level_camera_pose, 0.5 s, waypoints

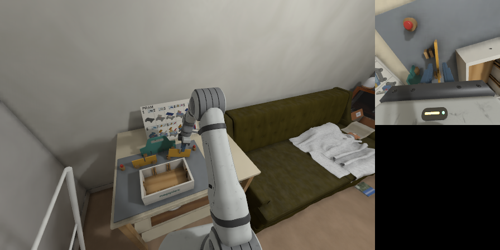R -32 686 616, -18 98 -10, 16 -7 -99, 24. Base. Camera 782, 0 62 79, 100 0 0
R492672404482598490516493401024 B500500500

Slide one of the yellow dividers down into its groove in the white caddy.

R491677403482598490515493401024
